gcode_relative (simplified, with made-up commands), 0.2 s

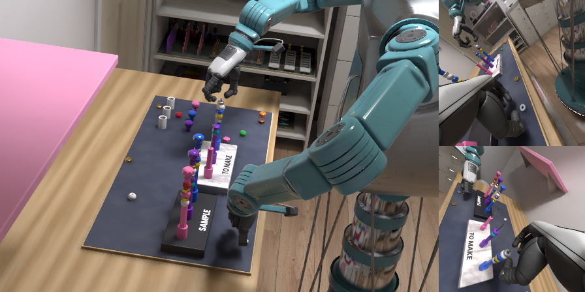R 424 -109 163, 3 3 -100, 65 76 4, 16, tips 17 25 106, 17 69 107, 6 43 74. L 324 240 27, 1 -3 -100, -24 97 -3, 14, tips 18 -27 106, 17 -68 108, 7 -44 74. Base. Camera 305 1497 939, 6 -87 -49, -99 -12 10

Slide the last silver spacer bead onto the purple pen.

T2 G91 G1 X0.0 Y-0.5 Z2.7 A-0.2 B0.0 C4.0 S14.7
